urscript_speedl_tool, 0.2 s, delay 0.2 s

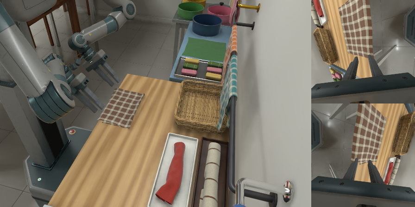R -237 740 790, 62 77 -16, 74 -64 -19, 37. L -188 742 988, 62 76 -16, -74 64 19, 37. Base. Camera 1616, 2 67 75, 100 -3 0

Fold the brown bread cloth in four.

speedl(in_tool([0.002, -0.068, 0.052, -0.11, 0.00, 0.02]), a=5) # right
rq_move(179) # right
speedl(in_tool([-0.003, 0.067, 0.054, 0.12, 0.00, -0.01]), a=5) # left
rq_move(180) # left
set_base([0.000, 0.000, 0.00])
